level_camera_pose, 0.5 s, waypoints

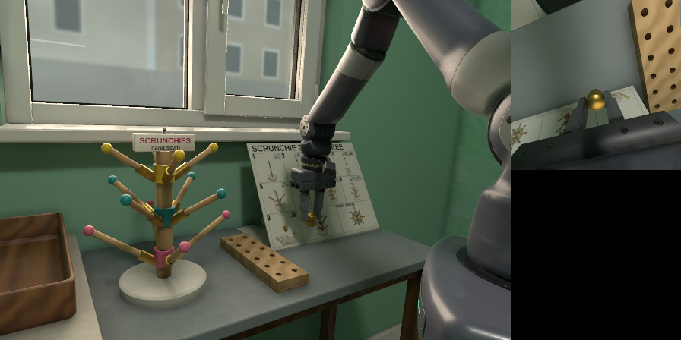R 154 256 835, 0 100 0, -87 0 -50, 31. Camera 357, 1 17 99, 100 -5 0
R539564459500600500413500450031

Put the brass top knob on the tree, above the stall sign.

R525543449500600500470500405000
